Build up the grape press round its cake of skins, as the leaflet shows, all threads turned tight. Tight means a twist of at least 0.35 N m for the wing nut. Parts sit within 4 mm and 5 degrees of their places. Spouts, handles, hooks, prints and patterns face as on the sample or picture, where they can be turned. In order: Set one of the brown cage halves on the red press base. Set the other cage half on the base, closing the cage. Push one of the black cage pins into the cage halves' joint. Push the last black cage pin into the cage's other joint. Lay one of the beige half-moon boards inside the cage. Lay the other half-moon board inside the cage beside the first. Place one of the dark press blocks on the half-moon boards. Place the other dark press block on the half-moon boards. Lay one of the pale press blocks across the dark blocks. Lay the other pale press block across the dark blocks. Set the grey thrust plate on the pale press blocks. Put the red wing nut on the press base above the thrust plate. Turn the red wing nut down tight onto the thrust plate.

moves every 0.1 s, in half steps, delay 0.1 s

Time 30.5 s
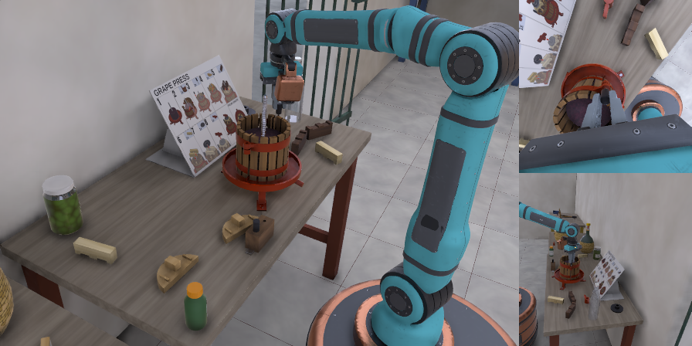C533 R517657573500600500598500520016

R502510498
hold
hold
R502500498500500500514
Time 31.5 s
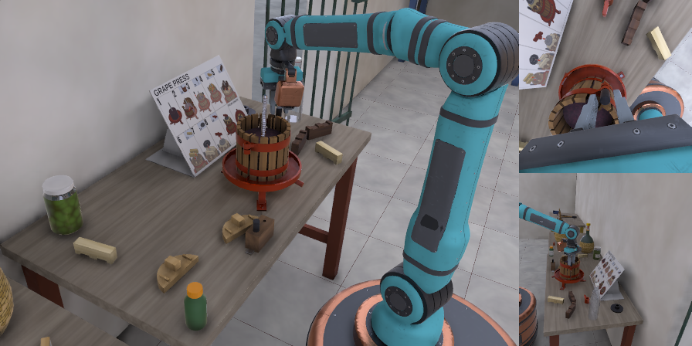C533 R517660573500600500598500520030

R502458494
R512434473500498500500
R524424445500494500500
R530430408500492500500
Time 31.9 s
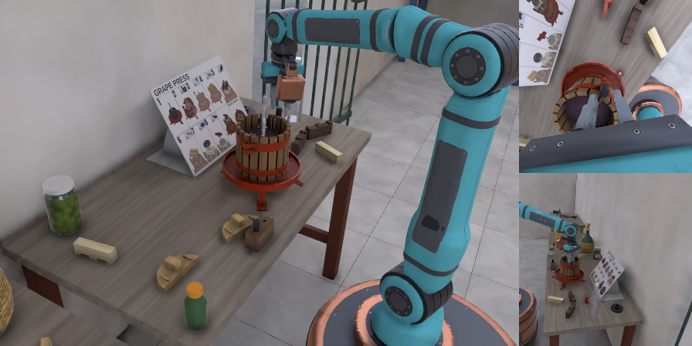C533 R518653571500600500598500521030

R530446380500490500504
R517474363500488500500
R501496356500488500500
R483518355500488500500
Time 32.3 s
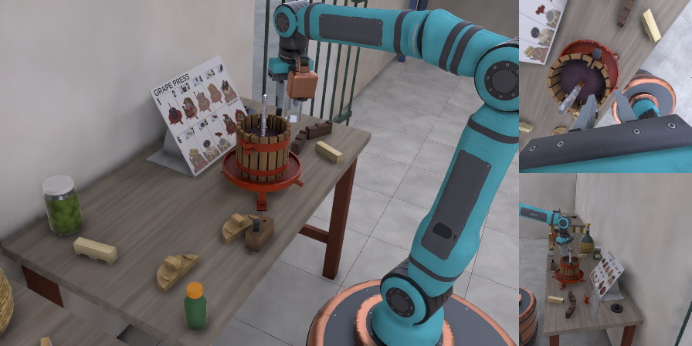C533 R522646552500600500596500526034

R471530356500490500500
R463540359498490502500
R457544361498490502500
R455548363498490502500
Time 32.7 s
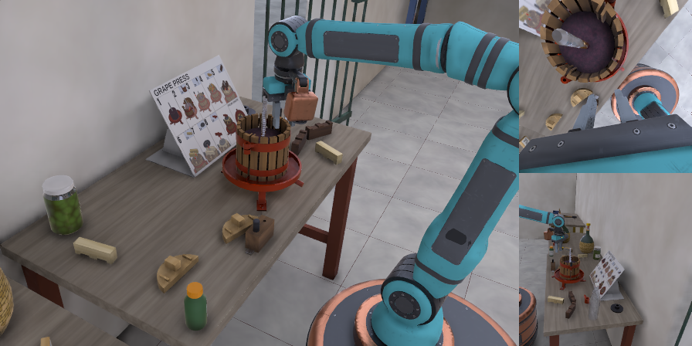C533 R517650530500600501595500532034

R453550363498490500500
R453554363498488500500
R453558365498488500500
R455564367498488502500
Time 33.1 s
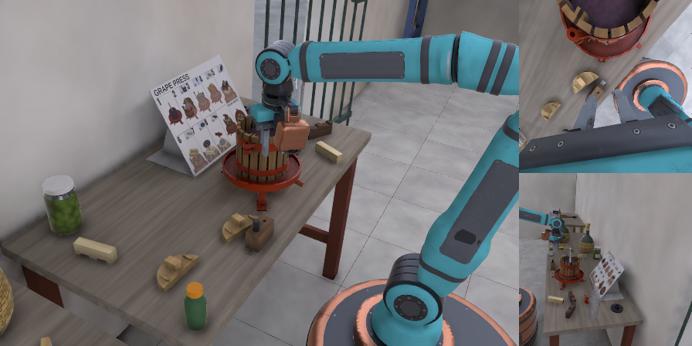C533 R510659508501600501593499537034

R458570373498488502500
R463582389498490502500
R470592408498490502500
R480590441
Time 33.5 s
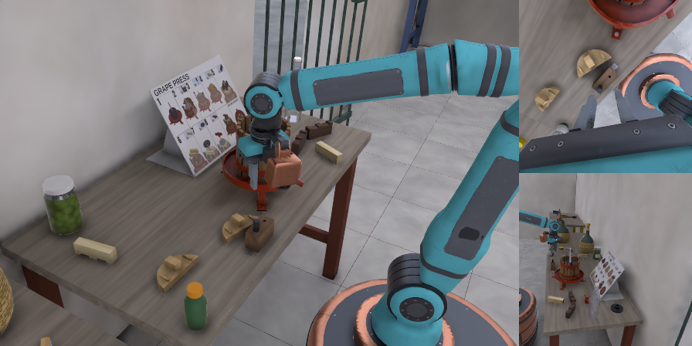C533 R503670489500600501590499543034

R490576467
R497554486
R500532494
R500516498
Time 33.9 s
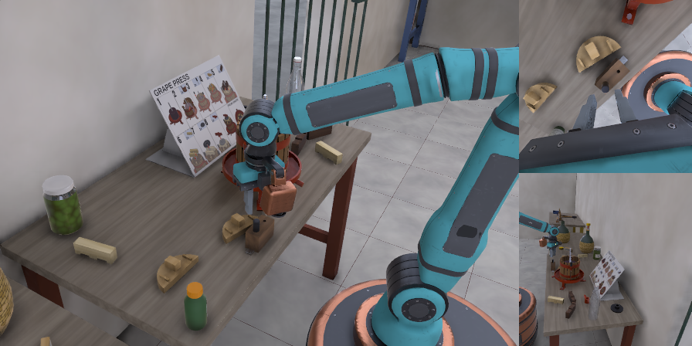C533 R501682484500600500589500545034

hold
hold
hold
R502510500
R502522500
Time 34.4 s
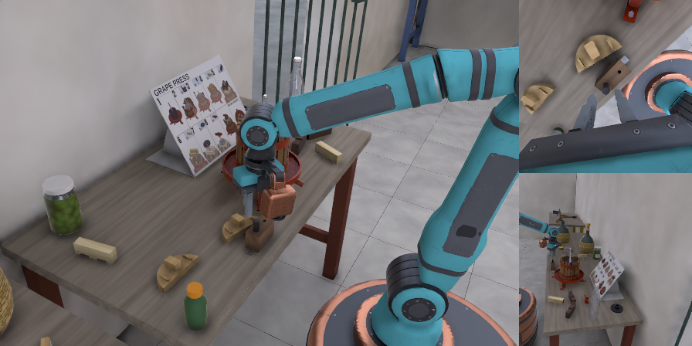C533 R501683484500600500589500545034

R502536500
R502542500
R502540498
R502532498
